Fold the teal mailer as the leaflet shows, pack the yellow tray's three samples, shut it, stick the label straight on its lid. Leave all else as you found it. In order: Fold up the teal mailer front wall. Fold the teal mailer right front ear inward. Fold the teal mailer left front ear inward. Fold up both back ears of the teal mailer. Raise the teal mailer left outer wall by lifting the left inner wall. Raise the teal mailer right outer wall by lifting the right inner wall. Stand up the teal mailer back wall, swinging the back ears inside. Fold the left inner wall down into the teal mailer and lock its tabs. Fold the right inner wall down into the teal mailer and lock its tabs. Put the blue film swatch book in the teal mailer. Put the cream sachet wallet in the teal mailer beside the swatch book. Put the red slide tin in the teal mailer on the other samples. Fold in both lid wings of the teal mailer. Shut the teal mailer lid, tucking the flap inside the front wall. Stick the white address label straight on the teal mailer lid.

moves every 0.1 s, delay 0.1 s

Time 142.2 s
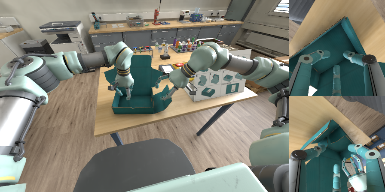C546 R531590340447584510420455460065t500460647i535520647m465520647e623550301 L476604351496600501400496502040t500528646i524486646m476486646e421545309 E489546

R564506488507493505500 L504540504
R556515489506493504500 L501543500t500502500i501499500m498499500
R538527492 L499541499
R519535495 L499537499
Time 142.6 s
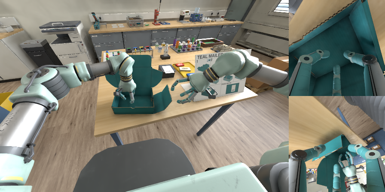C546 R549594337442581511426454451065t500460647i535520647m465520647e635554283 L477618352498600500400498500042t500529647i525485647m475485646e422555310 E489546

R506540498501499500500 L499530499
R500542499 L499522499
R499541499 L499513499
R499537498
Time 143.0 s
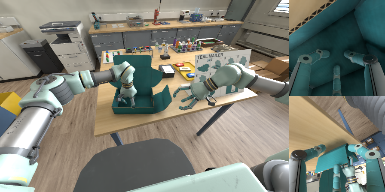C546 R551607337442580511427454450065t500460647i535520647m465520647e636557281 L477625353498600500400498500043t500530647i526486646m474486646e422560310 E489546

R499526499 Lm500499501
L499505498500500500500
R499504500
Lm500498501
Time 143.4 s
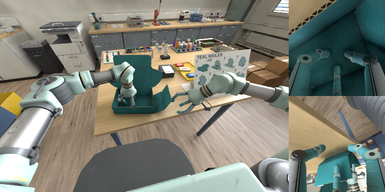C546 R551614337442580511427454450065t500460647i535520647m465520647e636559282 L477625353499600501400499500043t500530646i526486646m474486646e421560310 E489546

Li501498501
Li501498502
hold
Lt500501500i501497502m500497501
R498498500
Li501497502
Lm500497501
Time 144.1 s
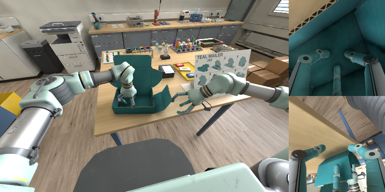C546 R551614337442580511427454450065t500460647i535520647m465520647e636559282 L477625353499600501400499500044t500530646i526486646m474486646e422560310 E489546

Li501496502m500497502
Lm500496502
Lt500499500
L499506498i501496502
R492498499500500502500
R483496499500501504500e496500508 Lm499496501
R474495498501501506500e495499511
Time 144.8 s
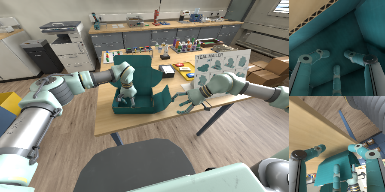C546 R550614338441580511427453450065t500460647i535520647m465520647e635559283 L477625353499600501400499500043t500530646i526486646m475486647e421560311 E489546

R469494498501501507500
R467494498502501508500 Li502496502
R467493499502502509500
R468494499503502509500
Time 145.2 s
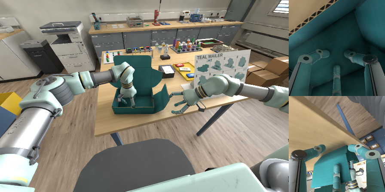C546 R541612337435575513430449450065t500460647i535520647m465520647e633559287 L477625353499600501400499500043t500530646i526485647m474485647e422560311 E489546

R468494499503503509500 Li502495502
R468494498504504509500 Lm498496501
R467494498504504508500
R467494498505505506500
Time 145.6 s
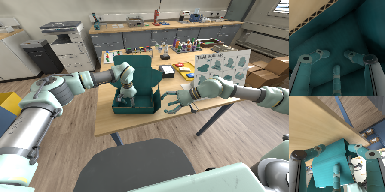C546 R531611337429568518434444451064t500460647i535520647m465520647e631562290 L477625353499600501400499500043t500530646i526485646m474485647e422560311 E489546

R467495498506506504500m500501500
R466497497507508501500
R466498498507508498500 Lm498496501
R473498498506507498500m499502500
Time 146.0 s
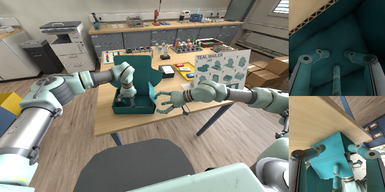C546 R520610337428564527433444452064t500460647i535520647m466519647e627565296 L477625353499600500400499500043t500530646i526485646m474485647e422560311 E489546

R483498500 Li503495502
hold
Lm498496501
hold
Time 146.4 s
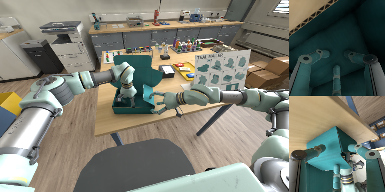C546 R515609337430563533430447453065t500460647i535520647m465520646e624567300 L477625353499600500400499500043t500530646i526485646m474485647e422560311 E489546

Ri500500499
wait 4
R492501499500501494500t500501500m501500500 Lm499498501
R486502500500501488500m501500500e476494528
R480504500499499482500t500505499i495497499m505497499e465489540 Lm499499501
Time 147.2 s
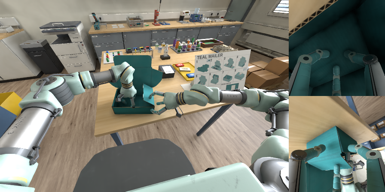C546 R514610337432565534428449453065t500460647i535520646m465521646e622567303 L477625353499600501400499500044t500530646i526486646m474483647e422560311 E489546

R481505501497497479500t500509498i490494498m510494498e458481543 Li504494502
R486506500497497477500t500511497i486492497m514492497 Lm499500501
R491506499498498476500t500500501i501501501m499501501
R492508499500499476500t500502500i501501501m501500500
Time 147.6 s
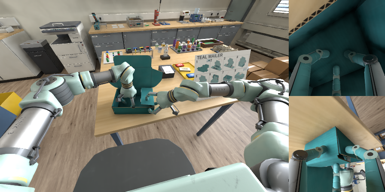C546 R510611338447579531419465453050t500465646i526515645m471516645e610560315 L477625353499600501400499500044t500530646i526486646m474484647e421560311 E489546

R493510499501500475500t500505499i500499500m502500500 Li503493503m498500501
R494513500502501475500t500506499i497498499
R495514500502501477500 Lm498501501
R496512500502500483500 Li504492503
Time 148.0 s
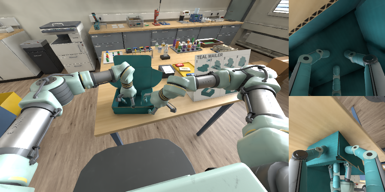C546 R510614338470590532413488453050t500465646i526515645m471516645e595553325 L477625353499600501400499500044t500530646i526486646m474484647e421560311 E489546

hold
Rt500505499i498498499m503498499 Lm499502501
Rt500506499i497497499m504498499
R498502500499500500500
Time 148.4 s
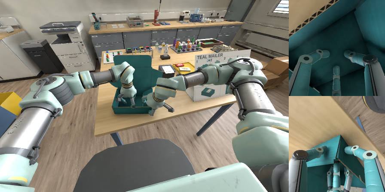C546 R510616338480592534412499453049t500465646i526515645m471516645e590551327 L478625353499600501400499500044t500530646i525486647m474484647e422560311 E489546

Rt500505499i499497500 Li505492502m499503500
Rm502499500 Li505491502
Rt500504499i500498500m501499500
R499504500500499497500t500510498i493494498m508495498
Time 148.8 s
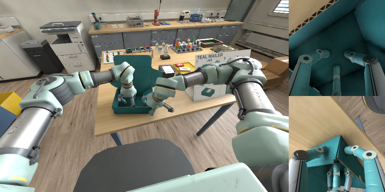C546 R510616338481592534412499453049t500466646i526515645m472515645e590551327 L478625353499600501400499500044t500530646i526486646m474485647e422560311 E489546

R500508501500499491500t500512497i491493497m510494497
R500512500499499487500t500515496i488491496m513492496
R500513500498500487500t500516496i488489495m511493496
R501513499498500490500t500516495i489487495m509495497 Li505491503m500502501
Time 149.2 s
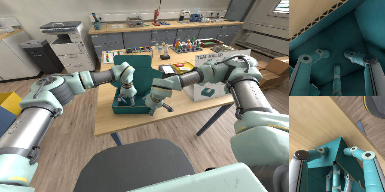C546 R511618338491594533412508453035t500469645i519514643m480510643e584549330 L477625353499600501400499500044t500530646i525485646m473485647e422560311 E489546

R502513499498500492500t500517495i492487496
R502513498498499493500t500516494i493486496m505498498
R502512498498499494500t500515494i493487496m505498498 Lm500501500
R502511498498499496500t500518493i489486494m508496497e492502502 Li506492502
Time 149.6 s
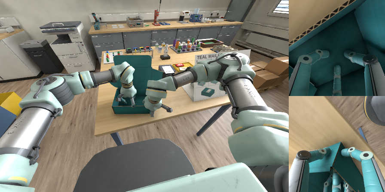C546 R512621337499595531413515452025t500475644i517509642m484508642e579548331 L478625353499600501400499500044t500530646i526484647m473487647e422560311 E489546

R503509498498500498500m509495497e499501501 Lm500499500
R503509497498500499500t500517493i490487494m510494496e500502500 Lm501499500
R504509497e504505500
R504509497498500500500t500517493i490487494m511493495 Li505496502m501499500
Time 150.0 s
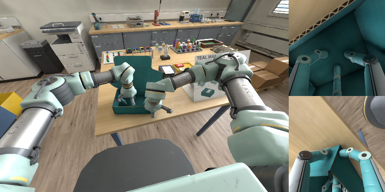C546 R513623336501595530414516452019t500479643i513506640m486507642e579548331 L478626353499600500400499500045t500530646i527482646m474486646e422561311 E489546

R505508497t500517492i490488494m512493493 Li504497503
R505508497t500517492m513492492 Li504498503
Ri490488493m514492491
Rt500516492i490488493m515491491 Li504499503m501499500
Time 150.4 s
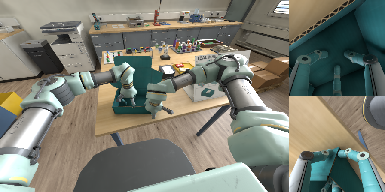C546 R514624335500596529414515452014t500483642i511505640m486506642e580550331 L478626353499600500400499500045t500530646i526482647m474486646e422561311 E489546

hold
Li505500503m501498501
hold
Li505500502
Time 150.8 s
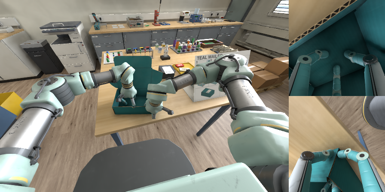C546 R514624335500596529414515452013t500483642i510505640m486506642e580550331 L478626353500600500400500500044t500530646i526483647m475485647e422561311 E489546

Li505501502m500499500
L499502498t500496500i498504501m503502500
L498483498500500497500t500498500i497504499m504502499
L498460499501500493500t500494498i491507497m510506497
R501504499 L499438500501500489500t500489496i485510493m515509493
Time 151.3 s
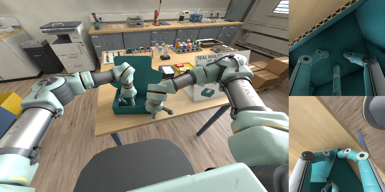C546 R514624335500596529414515452012t500484642i510505640m486506642e580550331 L478625352501600500400501499038t500527646i524486647m478487646e421559310 E489546

R501504499i492489494m515492490 L504429499501500488500t500488496i484509493m515509493
L522441500500500488500t500503502i504498503m494497503
L543458502500500487500
Rt500515492i492489495 L561477503500500487500
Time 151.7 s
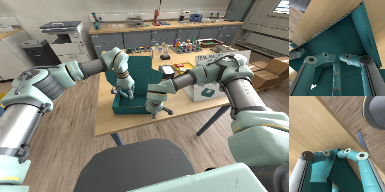C546 R514624335500596529414515452012t500484642i510505640m487506641e581550330 L481605353514599501401514499020t500521645i515491644m486492644e419551309 E489546

L570491504500500487500
L569504504500500488500
L563513503500500488500
L544514502
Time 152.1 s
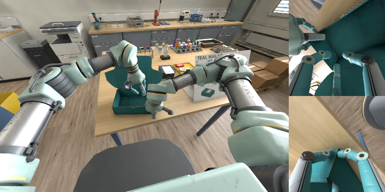C546 R514624334500596529414515452012t500484642i510505640m487506641e580550330 L502602354527596500404527499033t500525646i521488647m479488647e432555313 E489546

L524509500
hold
L501500499
hold
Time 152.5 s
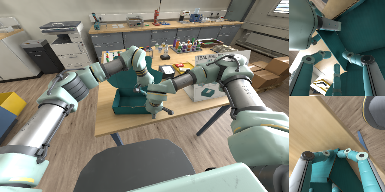C546 R514624334500596529414515452012t500484642i510505640m487506641e580550330 L511605354532595500405532499033t500525646i521488647m479488647e436558313 E489546

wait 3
L498500499
hold
Rt500515491i493489495
hold
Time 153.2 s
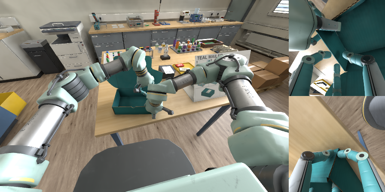C546 R514624334500596529414515452012t500484642i510505640m487506641e580550330 L511605354532595500405532499033t500525646i521488647m479488647e435559313 E489546

L499499499
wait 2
L500502499
L500506499
L500510499
R501504499500500499500 L499512500
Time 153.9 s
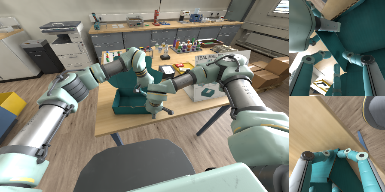C546 R514624334500596529414515452012t500484642i510505640m487506641e580550330 L511607354532595500405532499033t500525646i521488647m479488647e435560313 E489546

R500504499500500496500 L499512500
R500504499500500493500 L498515500
R499504500500500491500i495489496m512492492 L499518499500500500500i501500500m499500500
R499504500500500490500t500520489i491487494m514491491 L499521499
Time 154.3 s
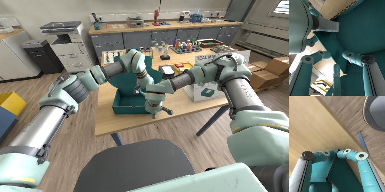C546 R514625335505596529414519452008t500484642i509505640m491503639e577549332 L510608355534594501406534500034t500525646i522487646m479487646e435561313 E489546

R499505500500500490500i491486494m512493493 L500524499
R498505500500500489500 L501525499i500502502m499501502
R498505500500499489500 L502524499
R498506500500499489500t501521488 Li500503503m499502503
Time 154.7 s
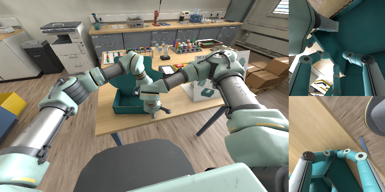C546 R514625335516595528416528453007t500484643i509504641m491503641e570547334 L510610356535594501406535500035t500525646i522486644m479486645e434563314 E489546

hold
R499506500501499494500 Li500504504m498503503
Lm498503503
Rt501522486i491486492m511493492 Lm498503503
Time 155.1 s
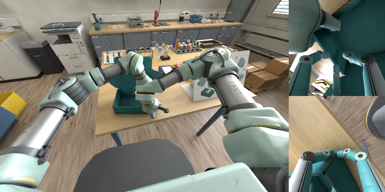C546 R514625336521594528418533453008t500484643i509503641m491503641e566546335 L510609356536593501407536500035t500525646i521486645m479487646e434563314 E489546

Li501504504m498503503
Lm498503503
L502518500t500504500i506502504m493501503
L502509500
R500504501t501523486m510494493 L501500500i508502504m492500503
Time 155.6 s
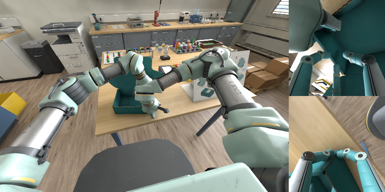C546 R514625336521594528418533453008t500484643i509503641m491503640e566546335 L510609356536593501407536500036t500528647i521486646m479487646e434563314 E489546

R500502501 L501490500m491500503
R500501500 L489484500i509501503m490499502
L468481499i508500502
Rt501523485 L447477496501500502500t500506500i506495499m495496499
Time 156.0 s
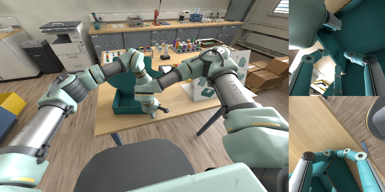C546 R514624334522593528419533452008t500485643i510504641m491504641e565545333 L507606355533594500406533499046t500529647i529488650m470486649e432559312 E489546

L436473492501501503500t500514500i509491497m492492498
R498501502500498499500 L434469488500502505500t500521500i514488497m487489498e453480487
R497501509500497499500t501522485i490485491m509492494 L436466487500502506500e458474486
R494501519500495500500 L438464484500502507500
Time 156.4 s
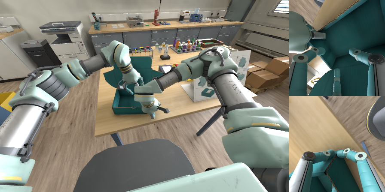C546 R514624335522593529419534451008t500485643i510503641m491504641e565544333 L487597353529596501404529501080t500549647i541477647m459477647e417553308 E489546

R492501529500494500500 L440463482500503508500
R489501537500494500500 L442461479500503508500i501499500
R488501542501494499500t501523485m508492494 L445459476500503508500
R488501544501494499500 L447458472500502507500
